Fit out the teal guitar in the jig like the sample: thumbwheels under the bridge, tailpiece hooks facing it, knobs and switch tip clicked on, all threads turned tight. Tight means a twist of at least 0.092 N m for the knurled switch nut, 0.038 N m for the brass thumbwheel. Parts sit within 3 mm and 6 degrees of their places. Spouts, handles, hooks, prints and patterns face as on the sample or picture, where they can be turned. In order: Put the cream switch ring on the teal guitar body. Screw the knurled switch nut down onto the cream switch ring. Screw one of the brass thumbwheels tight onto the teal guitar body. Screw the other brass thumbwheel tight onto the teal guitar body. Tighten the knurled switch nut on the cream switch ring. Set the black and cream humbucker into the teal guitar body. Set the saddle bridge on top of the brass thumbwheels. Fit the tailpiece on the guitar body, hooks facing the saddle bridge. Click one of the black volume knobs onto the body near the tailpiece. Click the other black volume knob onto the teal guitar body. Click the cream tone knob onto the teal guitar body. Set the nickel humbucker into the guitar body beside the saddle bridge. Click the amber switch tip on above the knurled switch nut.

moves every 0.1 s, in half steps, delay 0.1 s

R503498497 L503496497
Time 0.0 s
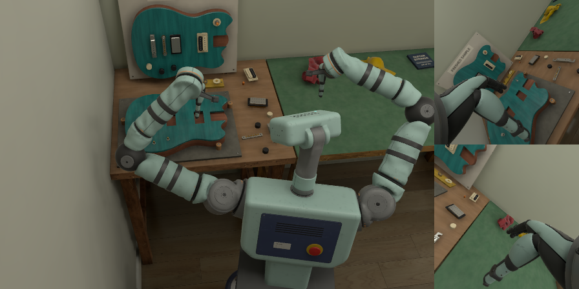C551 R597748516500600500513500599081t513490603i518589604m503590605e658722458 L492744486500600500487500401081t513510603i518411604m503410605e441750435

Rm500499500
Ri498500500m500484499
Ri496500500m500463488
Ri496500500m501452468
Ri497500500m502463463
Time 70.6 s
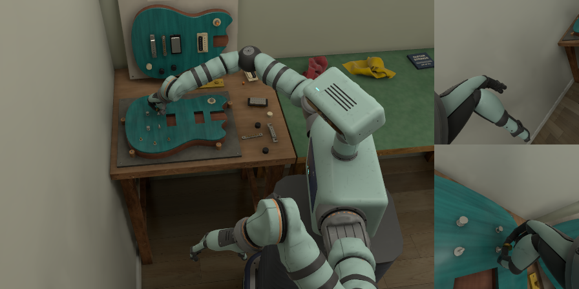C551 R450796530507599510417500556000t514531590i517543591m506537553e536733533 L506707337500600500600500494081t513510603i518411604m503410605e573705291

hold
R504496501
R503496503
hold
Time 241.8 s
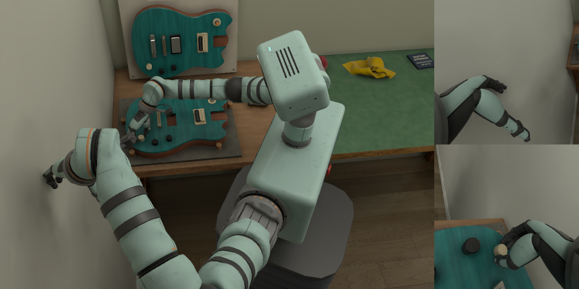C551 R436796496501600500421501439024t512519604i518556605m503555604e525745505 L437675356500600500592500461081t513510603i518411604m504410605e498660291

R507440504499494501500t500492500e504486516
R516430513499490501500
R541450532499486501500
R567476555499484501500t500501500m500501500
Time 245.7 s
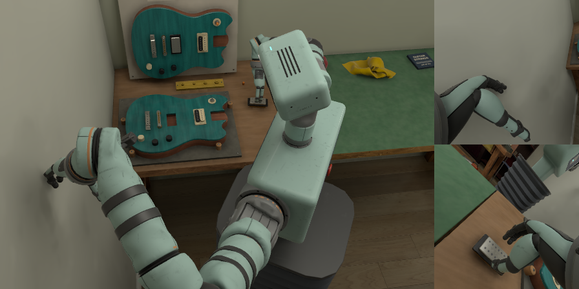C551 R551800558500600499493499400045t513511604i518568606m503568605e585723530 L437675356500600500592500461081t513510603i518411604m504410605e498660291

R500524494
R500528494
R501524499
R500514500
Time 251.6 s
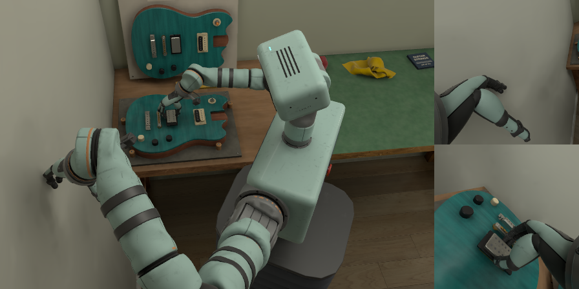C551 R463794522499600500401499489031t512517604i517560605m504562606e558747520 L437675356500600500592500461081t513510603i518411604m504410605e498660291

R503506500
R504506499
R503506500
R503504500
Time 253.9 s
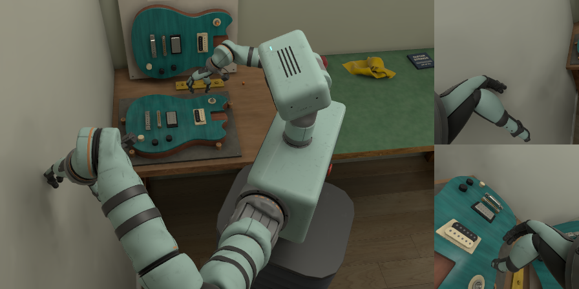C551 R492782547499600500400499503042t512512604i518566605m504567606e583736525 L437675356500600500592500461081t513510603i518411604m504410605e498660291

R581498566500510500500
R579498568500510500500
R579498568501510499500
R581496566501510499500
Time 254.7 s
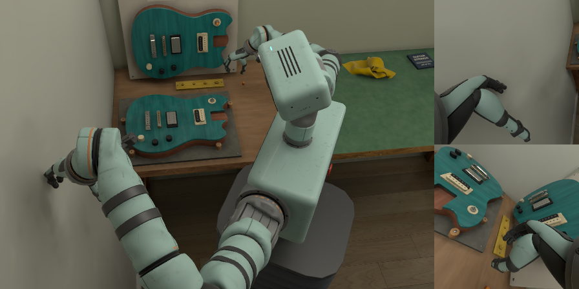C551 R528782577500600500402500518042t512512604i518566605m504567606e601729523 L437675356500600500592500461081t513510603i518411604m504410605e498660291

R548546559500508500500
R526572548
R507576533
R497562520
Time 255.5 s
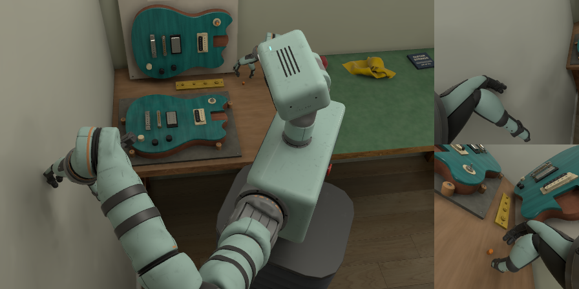C551 R537801591500600500403500523042t512512604i518566605m504567606e587737524 L437675356500600500592500461081t513510603i518411604m504410605e498660291

hold
R500500497t500503500i500497500m500497500
R500510492t500506500i500492500m500491500
R500520486m500492500
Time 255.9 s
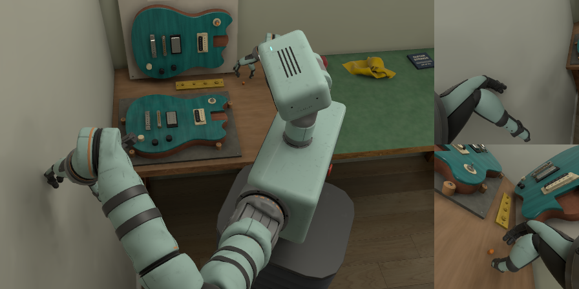C551 R537802591500600500403500522039t513513604i518565605m504565606e587737524 L437675356500600500592500461081t513510603i518411604m504410605e498660291

R500522489t500505500i500495500
R499520493t500504500i500496500m500496500
R499518496t500504500
R500516497t500504500
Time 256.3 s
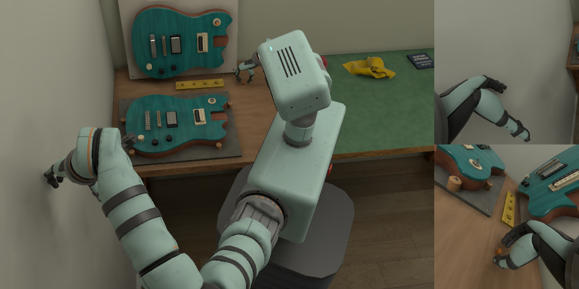C551 R537807589500600500403500522026t513519605i518557605m504558606e586740523 L437675356500600500592500461081t513510603i518411604m504410605e498660291

R501510499t500506499i500496499m500497499
Rt500502500i500499500m500499500
hold
Rm500501500
Rt500502500i500498500m500497500
R500494500t500505500i500496500m500495500
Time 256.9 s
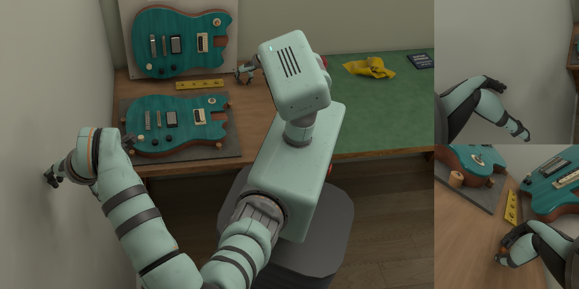C551 R537809589500600500403500523020t513523604i518555605m504556605e584741522 L437675356500600500592500461081t513510603i518411604m504410605e498660291

R501494501i500495500
R501496501t500505500i500496500m500495500
R500498500t500504500i500495500m500494500
Rt500504500i500495500
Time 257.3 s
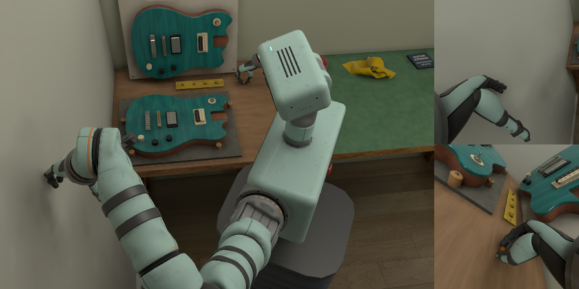C551 R537809589500600500403500523009t513528604i517550605m504550606e584741523 L437675356500600500592500461081t513510603i518411604m504410605e498660291

Rt500504500i500495500m500494500
Rt499500500i500496500m500498500
Rt500505499i500498499m500498499
Rt501509497i500496498m500498498
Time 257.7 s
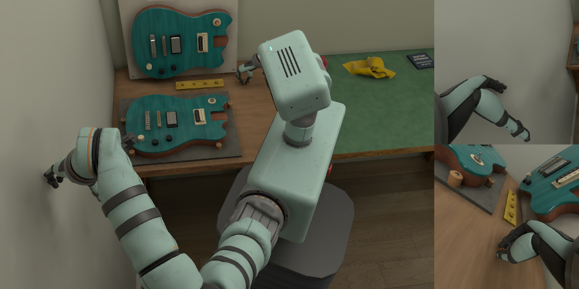C551 R537809589500600500403500523005t513529605i518547606m504546606e584741523 L437675356500600500592500461081t513510603i518411604m504410605e498660291

Rt501513495i500495497m500497497
R501494499m500497498
R500474497t501511496i499493497m500495498
R500450494
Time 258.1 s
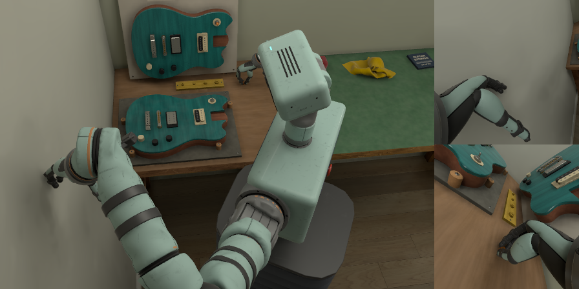C551 R537809589500600500403500523002t513532604i518547605m503546605e584741523 L437675356500600500592500461081t513510603i518411604m504410605e498660291

R503428489t500506499i499494499
R501414482t500507498i499494498
R493408470t500509497i500493498e555462499
R482412459499496501500t501511496
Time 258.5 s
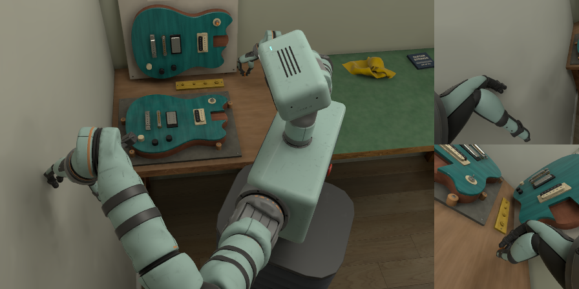C551 R537793586501600501403500523002t513531605i517546605m503545605e595734523 L437675356500600500592500461081t513510603i518411604m504410605e498660291

R460438443499488501500
R441468429500480500500
R431486425499478501500
R428494425499478501500
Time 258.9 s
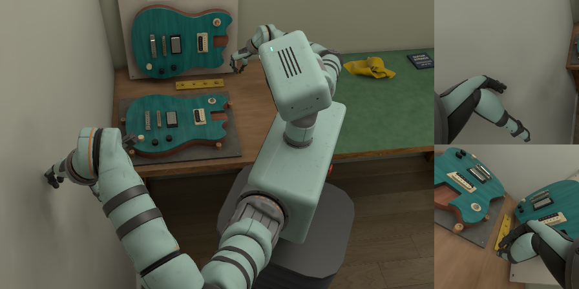C551 R527782573501600501401501512001t513532604i519546605m503545605e602728522 L438675356500600500592500461081t513510603i518411604m504410605e499660291

R428496425499478501500
R428498425499480501500
R428498425499480501500
R435504429500480500500
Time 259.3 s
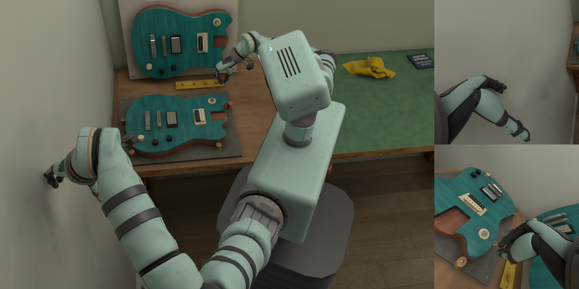C551 R511782557500600501400500497001t513532604i519546605m503545605e597730524 L437675356500600500592500461081t513510603i518411604m504410605e498660291

R458524452500484500500
R480540477499490501500
R493530493499494501500t500508497
Rt500507498i499495498m501497499
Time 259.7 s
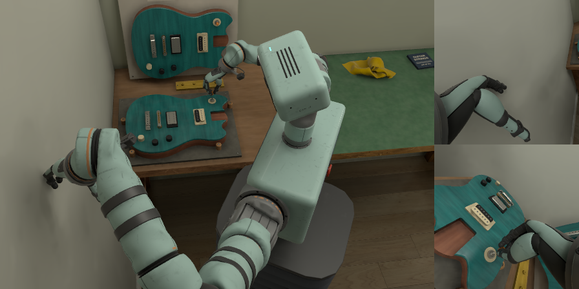C551 R503788548501600500401501486001t513532604i519546605m503545605e591734524 L437675356500600500592500461081t513510603i518411604m504410605e498660291

R501498499
hold
Rt500509497i499495498m500496498
R501498499t500512496i499493497m500495497
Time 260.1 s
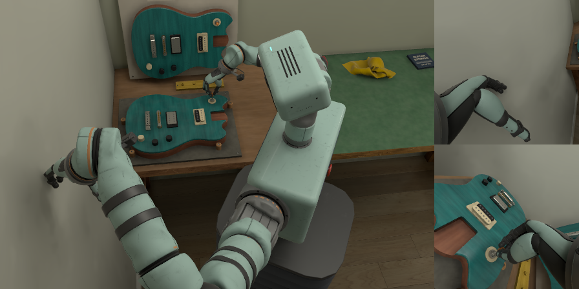C551 R502789549500600500401500486002t513531604i518546605m504546606e590735524 L437675356500600500592500461081t513510603i518411604m504410605e498660291

R501500499
R503506500t501513496
R503510500
R501512499
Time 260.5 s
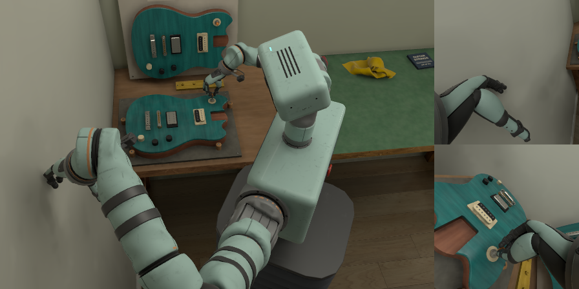C551 R503790549500600500401500486001t513532604i518545605m503545605e590736524 L437675356500600500592500461081t513510603i518411604m504410605e498660291

R501510499
R501506499
Rt501513495i499492497m501494498
Rt501515494i499491496
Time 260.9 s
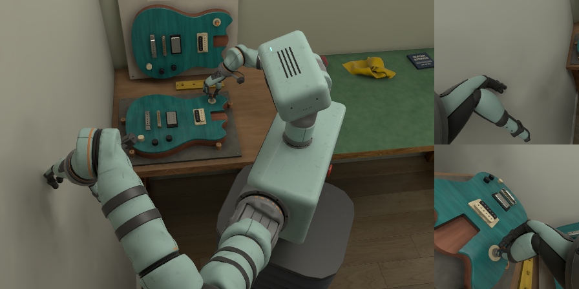C551 R503792548500600501401500486001t513532604i518545605m503545605e590737523 L437675355500600500592500461081t513510603i518411604m504410605e498660291

Rt501517493i499489495m501493497
Rt501513495i499492496m500495497
R501498499t500504499i499498499m500498499
R501496499t500499500i499501500m500500499
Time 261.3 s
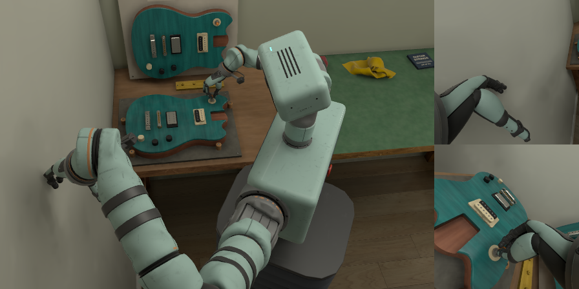C551 R503792549500600500401500486000t513532604i519545604m504546605e590737523 L437675356500600500592500461081t513510603i518411604m504410605e498660291

R501496499499500501500t500498500i500502500m500501500
R501496499t500498500i500502500m500502500
R501496499t500498500i500503500m500503500
R501494499t500495500i500506501m500507500
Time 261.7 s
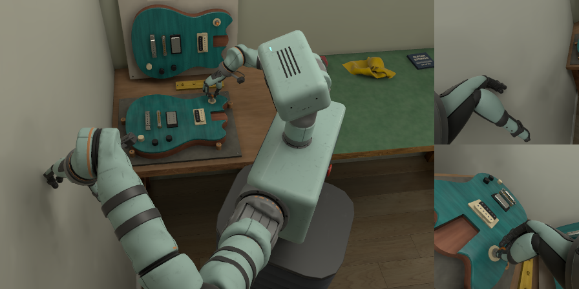C551 R503792548500600500401499486006t513529605i518547605m504548605e590737523 L437675356500600500592500461081t513510603i518411604m504410605e498660291

R501490499i500507501m500508500
R501486499i500504500m500505500
R503486500m500501500
R503486500
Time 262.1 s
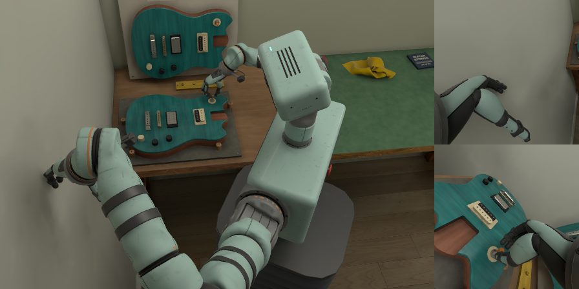C551 R503790548500600500401499486017t513525605i518553605m504555605e591736524 L437675356500600500592500461081t513510603i518411604m504410605e498660291

hold
hold
hold
Rt500506500i499496500m500495500
R499496499501500499500
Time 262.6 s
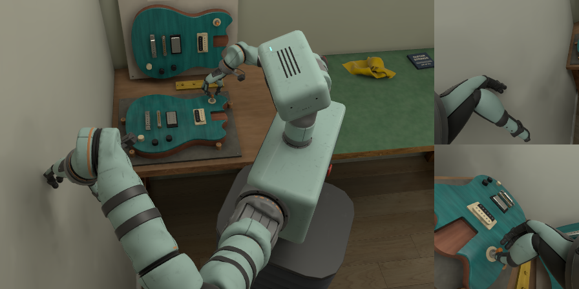C551 R503789548500600500401500486016t513525605i518553605m504554605e591735524 L437675356500600500592500461081t513510603i518411604m504410605e498660291

Rm500495500
Rt500505500i500496500m500495500
Rt500505500i500496500m500495500
Rt500505500i500496500m500495500
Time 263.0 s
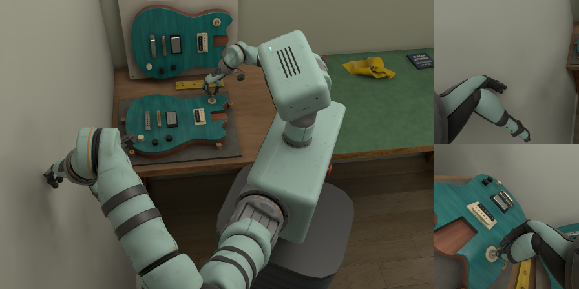C551 R503789548500600500401500486004t513531605i518549605m504547605e591735524 L437675356500600500592500461081t513510603i518411604m504410605e498660291

R501500499t500505500i500496500m500495500
R501504499t499501500i500496501
R501508499t500507497i500495498m500497498
R501510499t500511496i500494498m500496498
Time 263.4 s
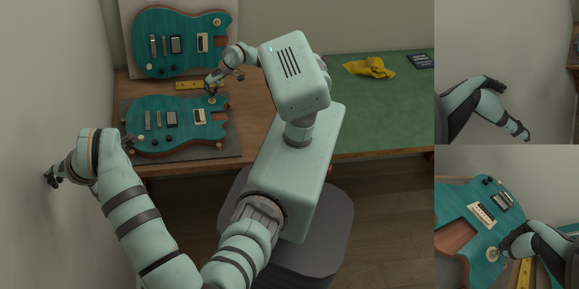C551 R503789548500600500401500486000t513534605i518545606m503543606e590735524 L437675356500600500592500461081t513510603i518411604m504410605e498660291

R501512501t500510497i500495498
R500514503t500510497
R500514503t499506498
R501516504
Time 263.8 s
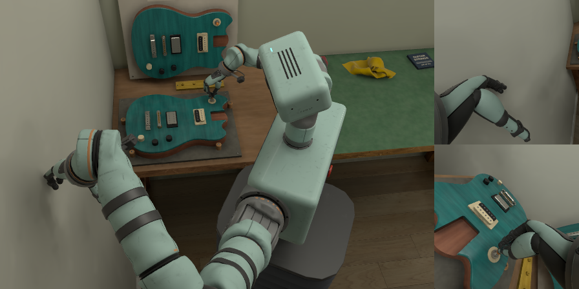C551 R503791548500600500401500486000t514537604i519546606m503541604e590736524 L438675355500600500592500461081t513510603i518411604m504410605e498660291

R501520504
R501524504
R500500506
R501500507499500499500
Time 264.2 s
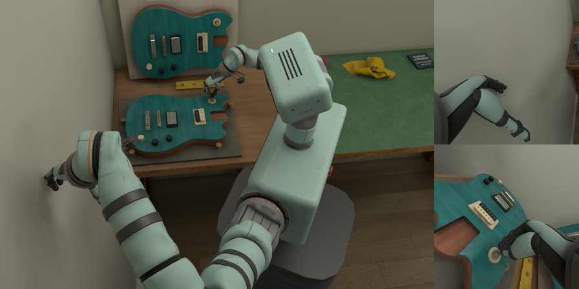C551 R503791547500600501401500486000t513536605i519545606m503540604e590737523 L438675354500600501592500461081t513510603i518411604m504410605e498660291

Rt500508498
R501502504t500508497i498492497
Rt500509496m500498499
Rt500510496i498490496
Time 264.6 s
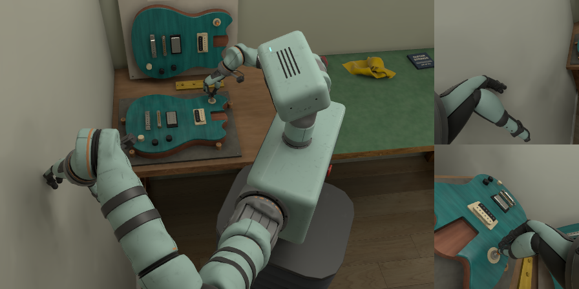C551 R502791548500600500401500486000t513537604i518547606m503540604e590736524 L437675355500600500592500461081t513510603i518411604m504410605e498660291

R503504506
R503508506501500499500t501511496i499488495m501497499
R503510506t501512496i499487495
R504512507
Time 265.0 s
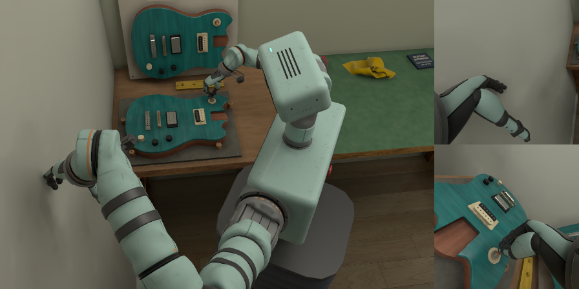C551 R502791548500600500401500486000t513538604i518547606m504540604e590736524 L437675355500600500592500461081t513510603i518411604m504410605e498660291

R504516507
R504518507t499510496
R504518507t498503499i499490496m500501500
Rt499504498i499492497
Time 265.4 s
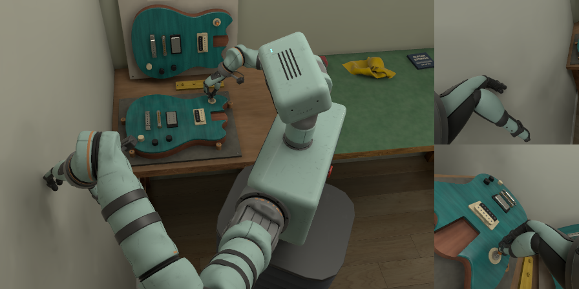C551 R502791547500600500401500486000t515540604i518548607m504539604e590737523 L437675354500600501592500461081t513510603i518411604m504410605e498660291

hold
hold
hold
hold
R504506510
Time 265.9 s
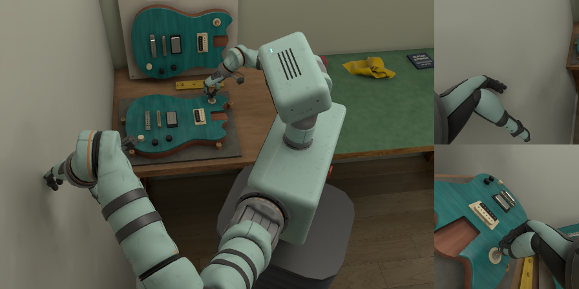C551 R502791547500600500401500486000t515540603i519549607m504539604e590737523 L437675355500600500592500461081t513510603i518411604m504410605e499660291

R506498511
R506488511
R507480510
R506486506
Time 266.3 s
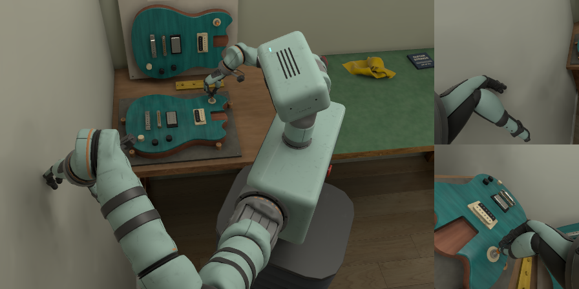C551 R503789549500600500401500486000t514540603i519548606m504540604e590736524 L437675356500600500592500461081t513510603i518411604m504410605e498660291

R504494501t499506498i499492497m500499500
Rt500507498i499491497
Rt500508497m500498499
Rt500509496i499490496
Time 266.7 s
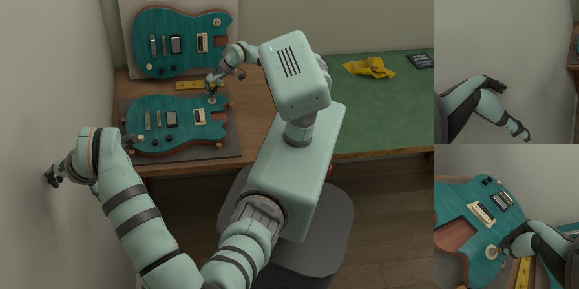C551 R503788549500600500401500486000t514540604i518546606m504540604e591734524 L437675356500600500592500461081t513510603i518411604m504410605e498660291

Rt500508497i499491497
Rt500509496i499490496
Rt501510496i498489496m500498499
Rt500502499i499495498m500501500
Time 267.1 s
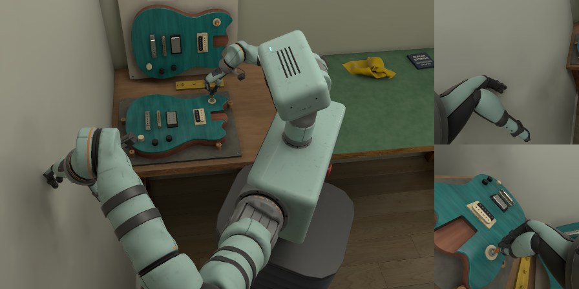C551 R503789549500600500401500486000t513540603i519546606m504539604e591734524 L437675356500600500592500461081t513510603i518411604m504410605e498660291

Rt499499500i499497499m500501501
hold
Rt499501499
hold
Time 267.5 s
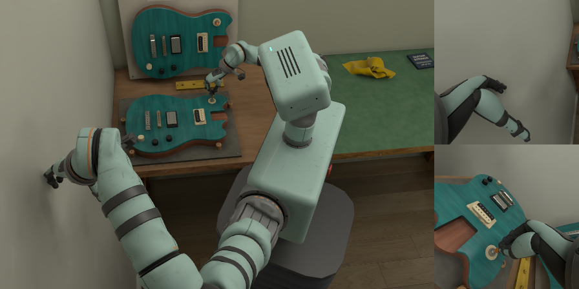C551 R503788549500600500401500486000t513539604i518546606m504540605e591734524 L437675356500600500592500461081t513510603i518411604m504410605e498660291

R499498496
R497500494t499501499
R499504496
R500508497t500506497i499493497m500499499
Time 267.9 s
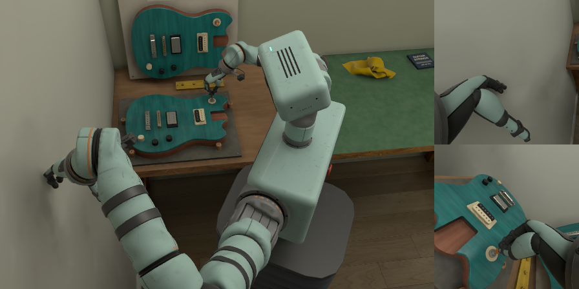C551 R503789549500600500401500486000t513539603i518546606m504540605e591735524 L437675356500600500592500461081t513510603i518411604m504410605e498660291

R500510500t501518492i499486494m500495497
R500512500t502523488i498482491m500493496
R500514500t502523488i497482491
R500516503t503519490i496485492
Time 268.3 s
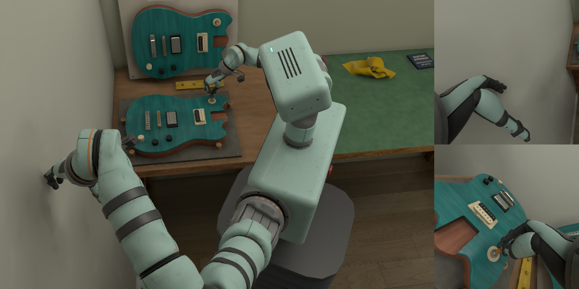C551 R503790548500600501401500486000t512545601i519541604m503538603e590735524 L438675355500600500592500461081t513510603i518411604m504410605e498660291

R500514503t504511495i498489495m501497498
R500508500t504511494
R500506497t504510494
R500504497t504509495i499490495m501498499
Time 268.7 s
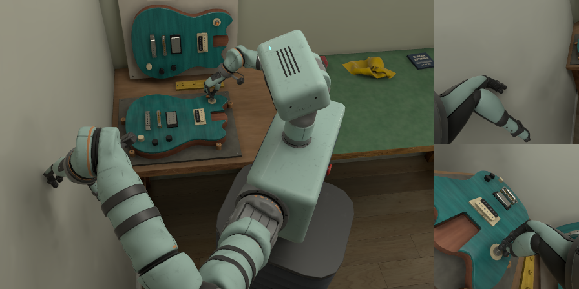C551 R503794549500600500401500486000t511548600i517540604m503537603e590737523 L437675356500600500592500461081t513510603i518411604m504410605e498660291

R501508499t504511494i499489494
R500508500m501497498
R500508500t501505497i498496498m501499499
R503506500t503510494i498492496m501497498
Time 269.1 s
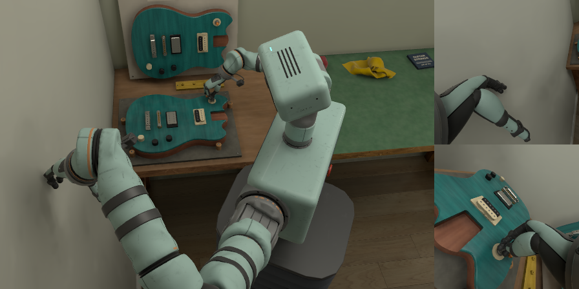C551 R503796548500600500401500486000t512550599i519538603m503537603e589738523 L437675356500600500592500461081t513510603i518411604m504410605e498660291

R503508500t503511493i498491495
R503510500t503514491i498487493m500495497
Rt505518488i499486492
Rm500498499
